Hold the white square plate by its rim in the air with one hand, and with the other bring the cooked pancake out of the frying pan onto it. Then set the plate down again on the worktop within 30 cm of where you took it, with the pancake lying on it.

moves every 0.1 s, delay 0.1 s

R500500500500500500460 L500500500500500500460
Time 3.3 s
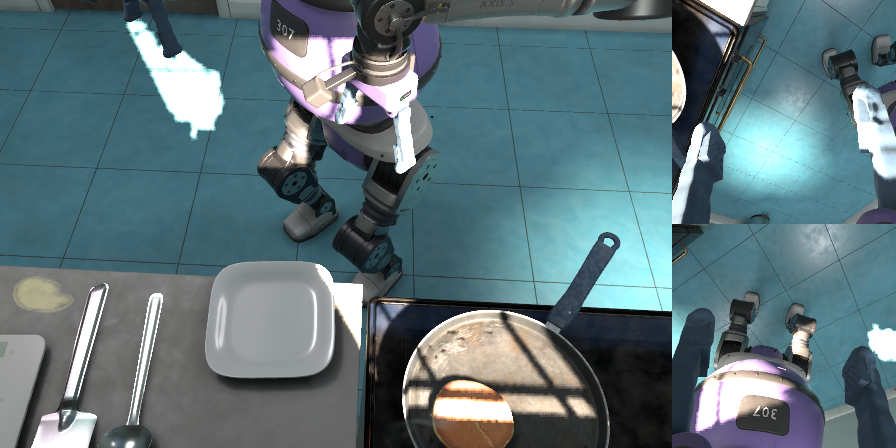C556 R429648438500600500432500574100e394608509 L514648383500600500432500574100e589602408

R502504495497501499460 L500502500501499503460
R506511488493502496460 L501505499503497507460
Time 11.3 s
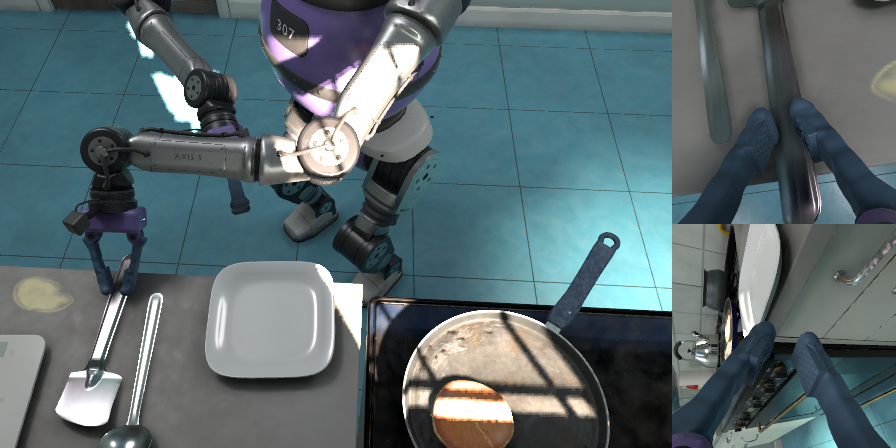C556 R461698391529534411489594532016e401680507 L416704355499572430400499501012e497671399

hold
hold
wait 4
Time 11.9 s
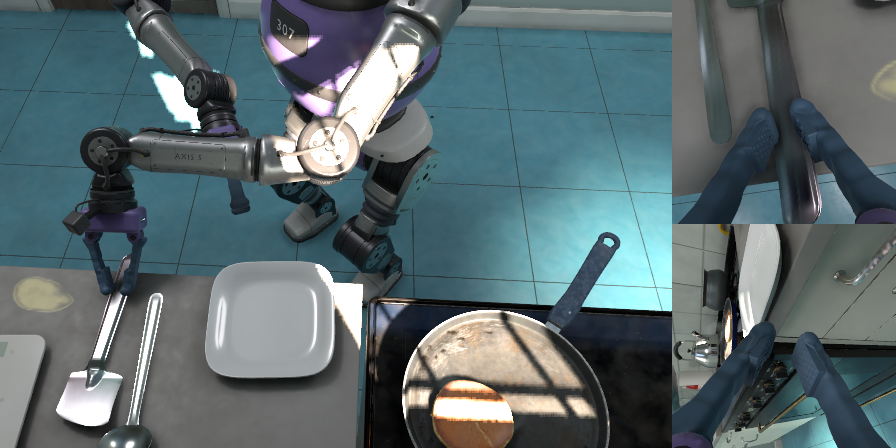C556 R461698391529534411489594532016e401680507 L416704355499572430400499501012e497671399

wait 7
R503502489 L500494498500500499535
R506503478 L500485495
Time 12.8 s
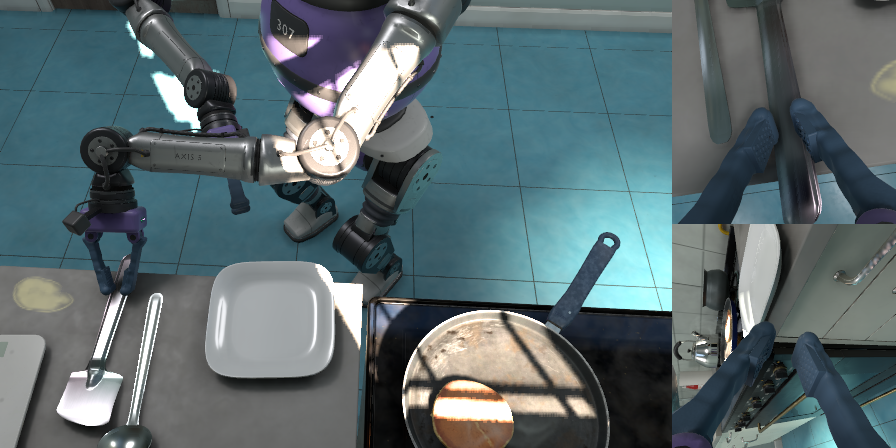C556 R462698391529534411489594533016e402679505 L417704355499572430400500502013e497671399

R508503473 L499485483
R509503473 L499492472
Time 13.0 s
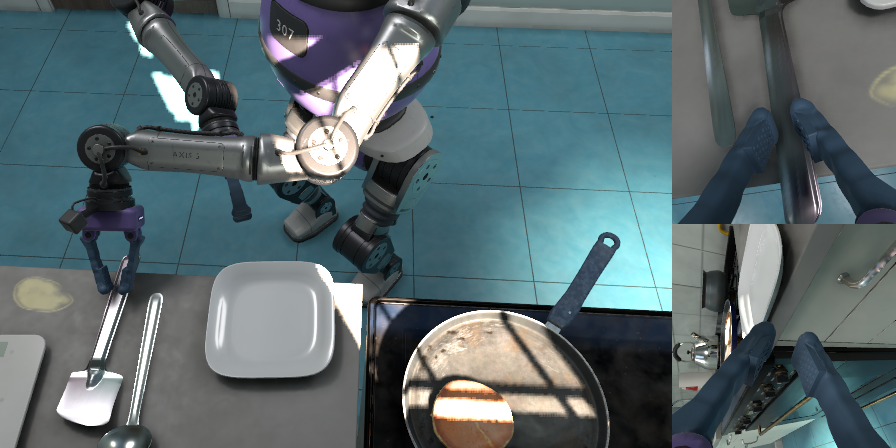C556 R463699386529534411489594533016e404679503 L416701354499572430400500502014e496670399

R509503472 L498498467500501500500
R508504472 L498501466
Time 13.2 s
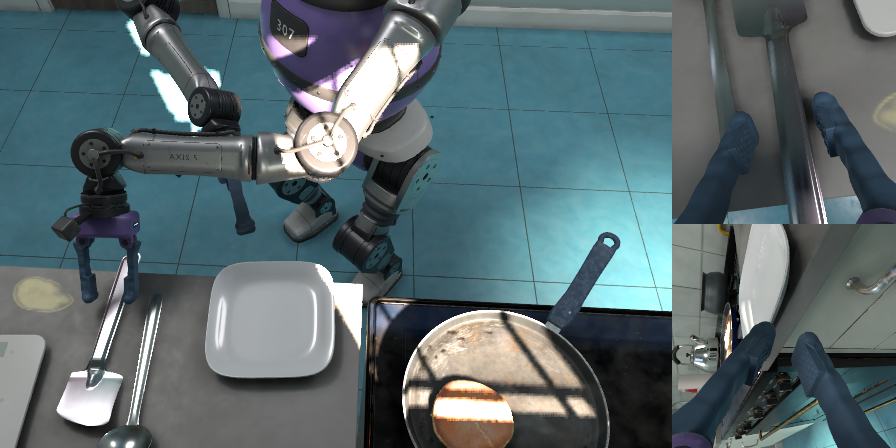C556 R466700379529534411490594533016e411676496 L416699346499572430400501502047e495666398

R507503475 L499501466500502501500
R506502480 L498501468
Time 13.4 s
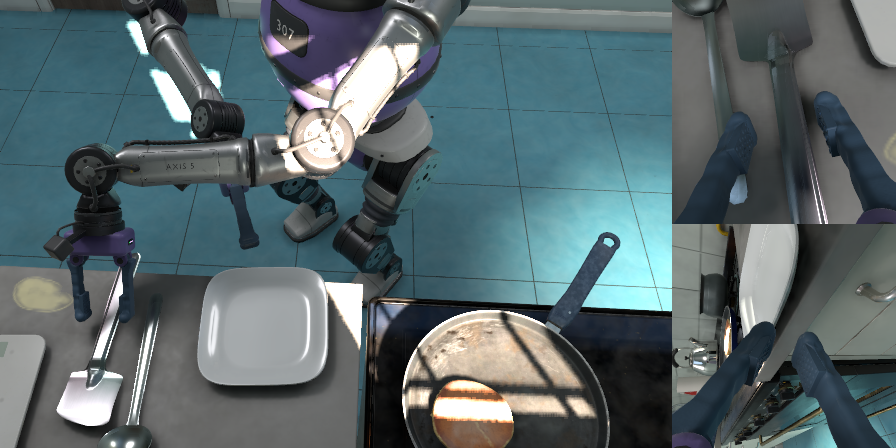C556 R467701372529534411489594533016e416673492 L416699338499572431400501502047e493664399

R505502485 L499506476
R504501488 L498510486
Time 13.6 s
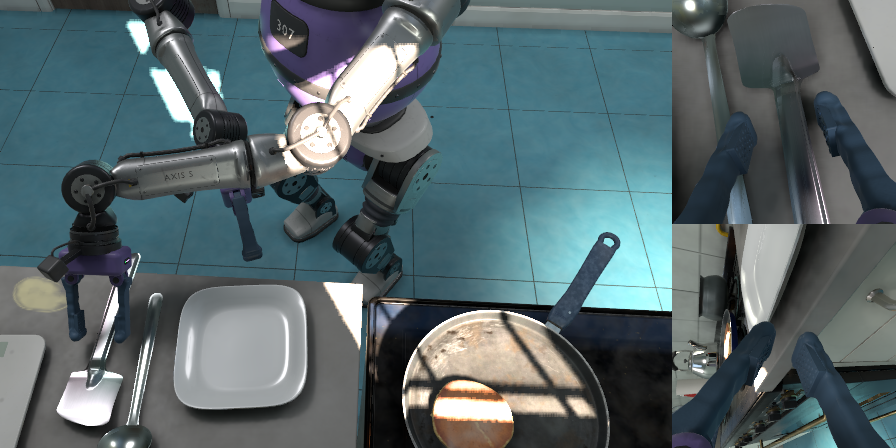C556 R469701368530534411489594533016e419671489 L416700332498572431400500503047e491662400

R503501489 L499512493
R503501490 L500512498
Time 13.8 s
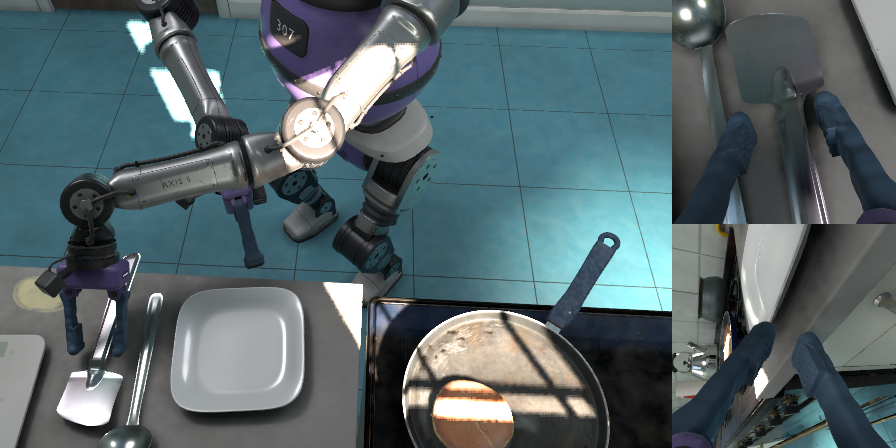C556 R470701366529534411489594533016e422670487 L416702329498572431400500503047e490662401

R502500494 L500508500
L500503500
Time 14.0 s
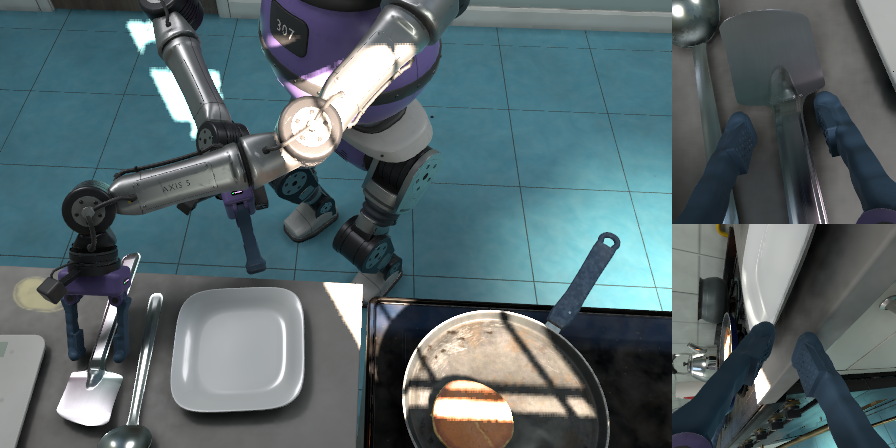C556 R470701364529534411490594533016e423669486 L416704329497572430400500504047e490663401

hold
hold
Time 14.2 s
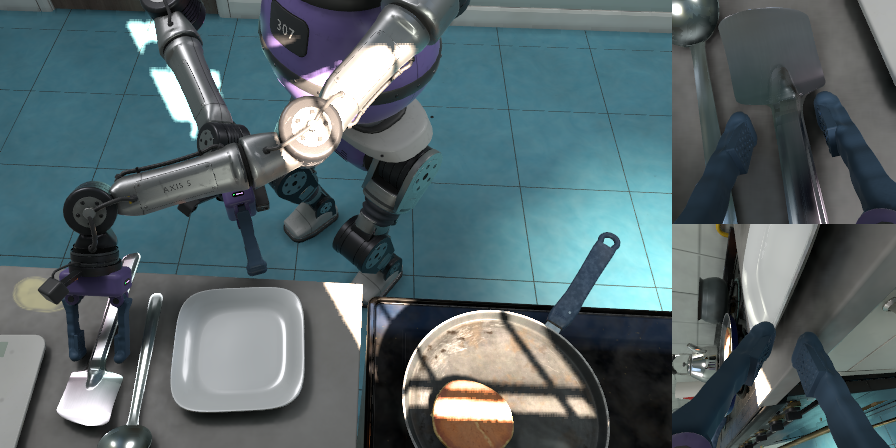C556 R470701364529534411489594532016e424668486 L416704329497572430400500504047e490663401

R497500508 L500491500
R492498516 L500476500e504488493
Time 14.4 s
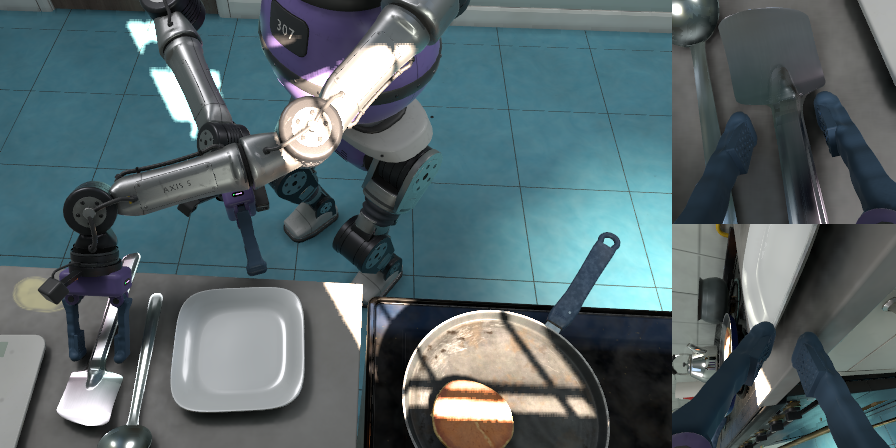C556 R470701365529534411489594533016e422670487 L416703329497572430400500504047e490663401

R485496519500502500500 L502461500
R481496518500504500500e478510517 L506455501501501500500
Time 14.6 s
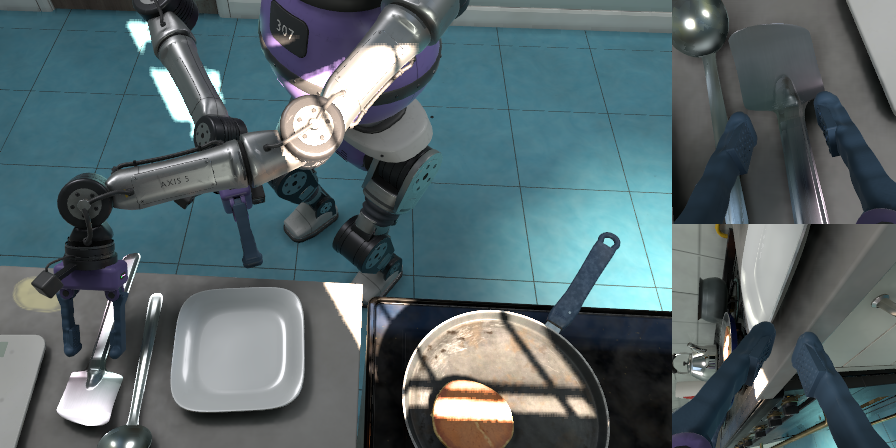C556 R467700369528534410490594533016e417673491 L416694329497572430400500504047e491659398

R477496515500505500500e480507516 L517458503503502499500
R476496512500505500500e483506515 L528465504505502499500
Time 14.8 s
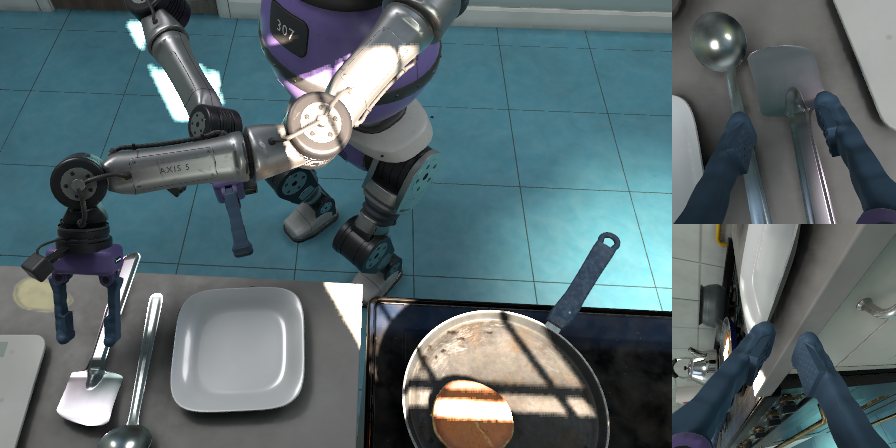C556 R461699373524534409491594533016e412674494 L419685330496573432400500505047e496657395

R480497510501504500500e487505512 L539480505506502499500
R485498508501503500500e491504509 L546493507507503499500
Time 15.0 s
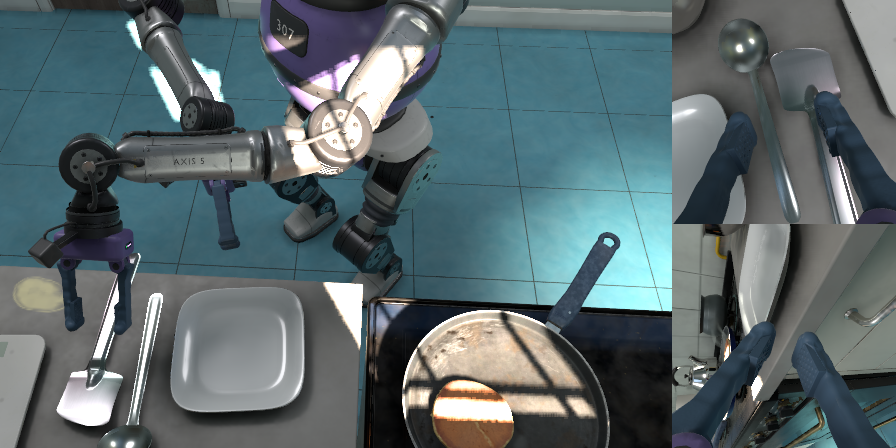C556 R457699375521535409492594534016e409675497 L427679331495576435400500507047e504657390

R491499504500502500500e495502505 L549502508507504499500
L550504508508503499500
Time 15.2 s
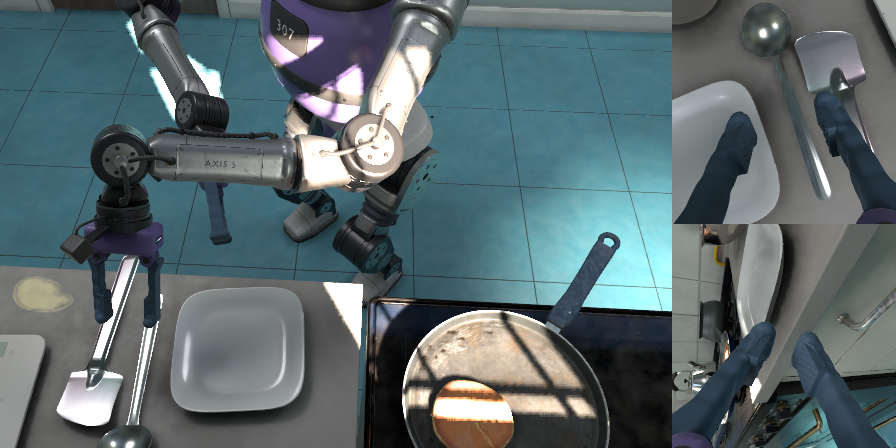C556 R454698376520535409493594534016e408676498 L438679333493579439401500511047e516660386

L550506507508503498500
L548507507507503498500
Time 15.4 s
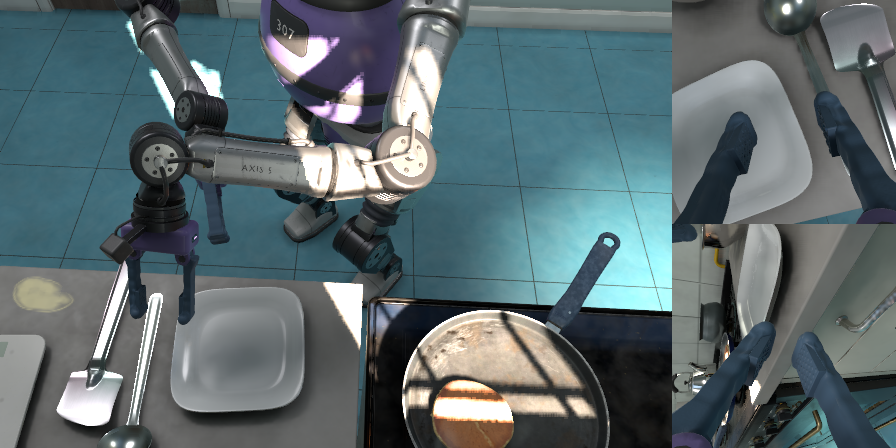C556 R454698376520535408493594534016e408676498 L449680335493582443401500513047e527662384

L541513507507503499500
L532519505506502499500
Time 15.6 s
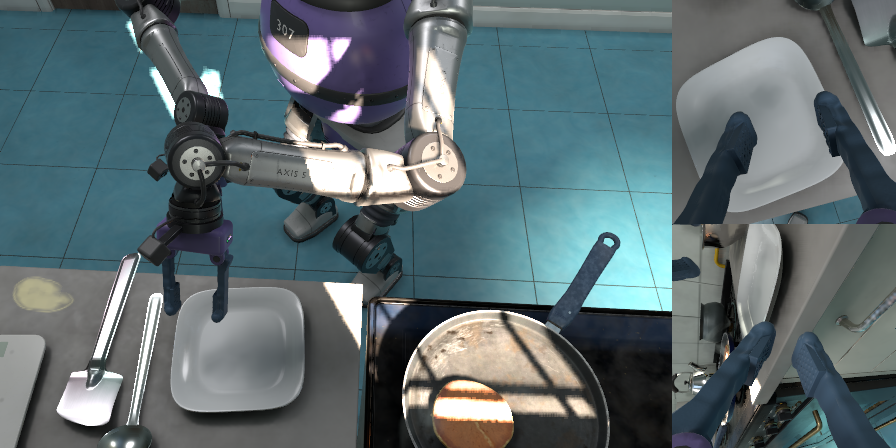C556 R454698376520535408493594534016e408676498 L459682337492585448401500516047e536664383

L518522502
L506521501
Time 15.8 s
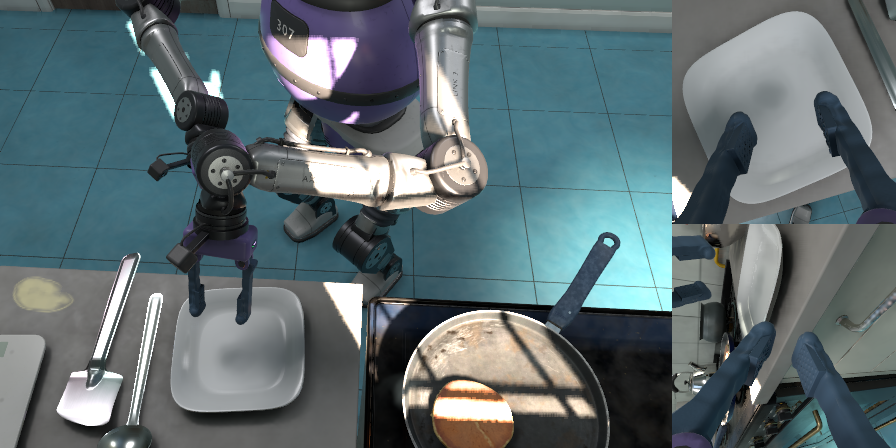C556 R454698376520535408493594534016e408676498 L463687338492586450401500516047e541666384

L500513501
L500504500
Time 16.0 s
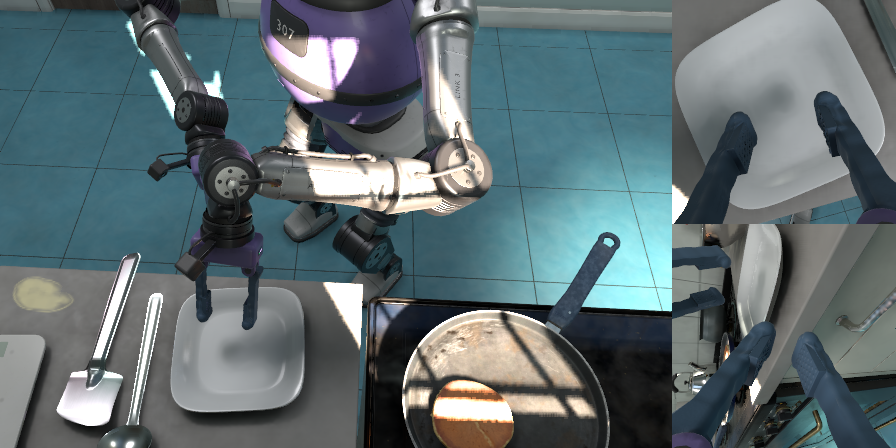C556 R454698376520535408493594534016e408676498 L463690338492586450401500516047e542667384

hold
hold
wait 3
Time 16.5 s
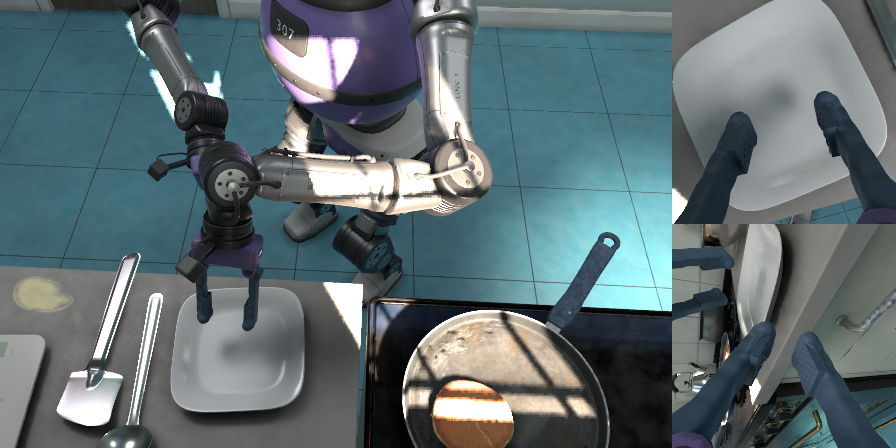C556 R454698376520535408493594534016e408676498 L463690338492586450401500516047e542667384

L499499500
hold
hold
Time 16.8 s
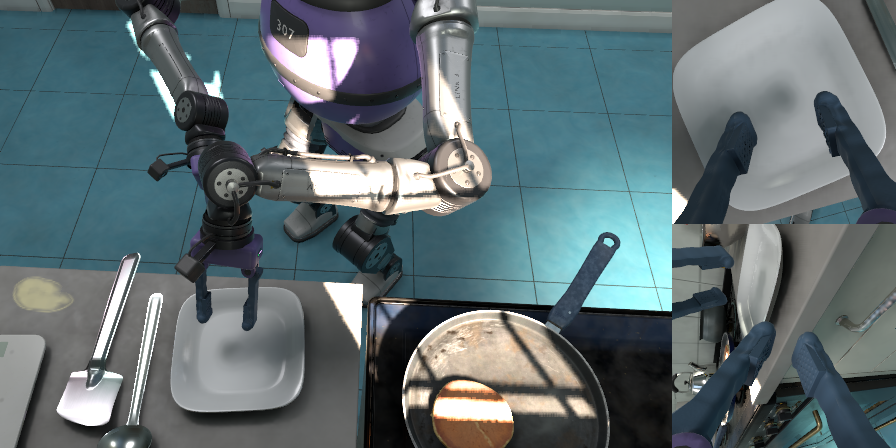C556 R454698376520535408493594534016e408676498 L463690338492586450401500516047e542667384

hold
L500511500e504501500
L500522500
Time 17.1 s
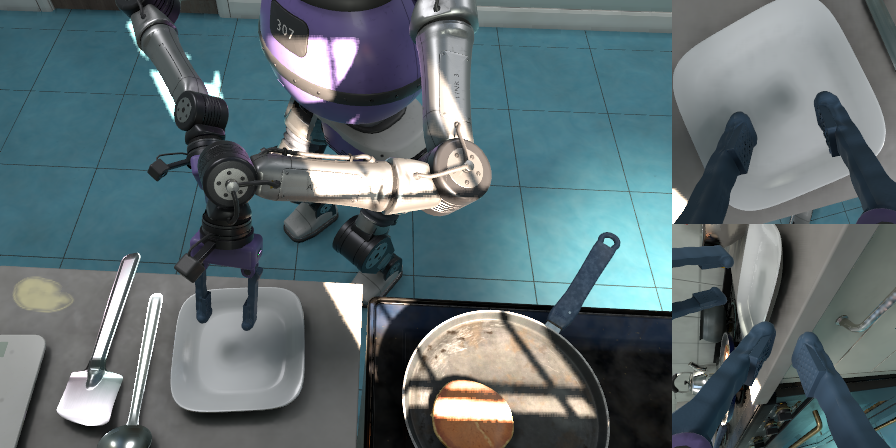C556 R454698376520535408493594534016e408676498 L463691338492586450401500516047e542667384

L501524500
L501520500
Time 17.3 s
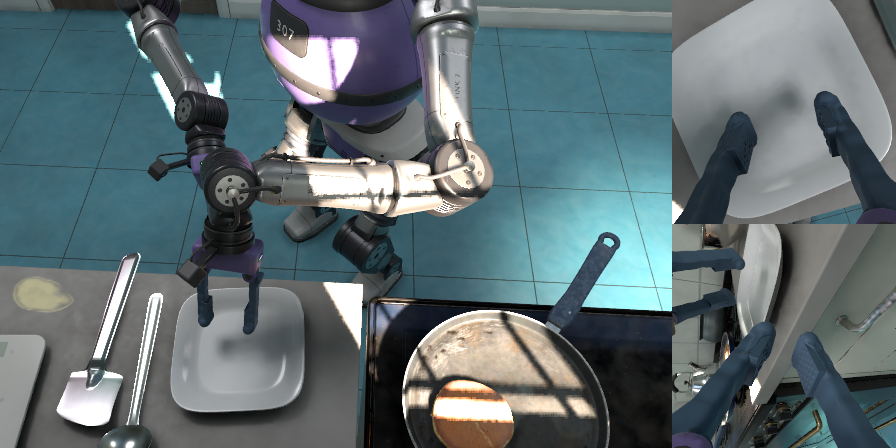C556 R454698376520535408493594534016e408676498 L463695338492586450401500516047e543668384

L500518500
L499516501
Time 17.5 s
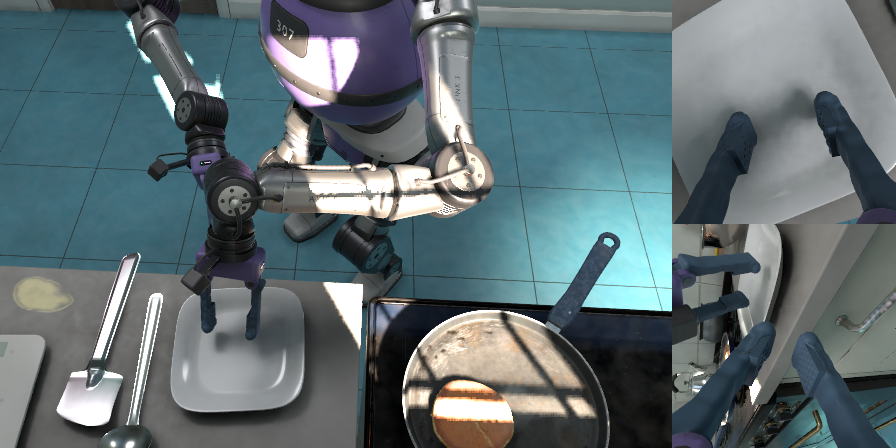C556 R454698376520535408493594534016e407676498 L463701338492586450401500516047e543670385

L497510507
L495503513
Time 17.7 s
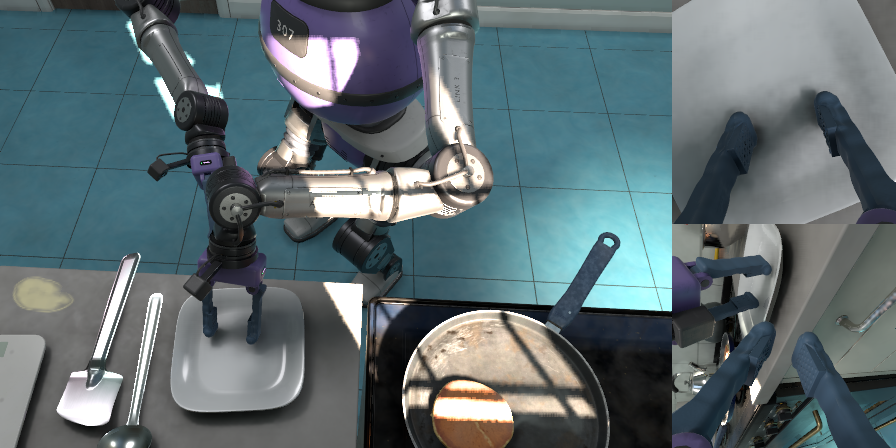C556 R454698376520535408493594534016e407676498 L463703338492586450401500516047e543671386

L493503518
L492503518
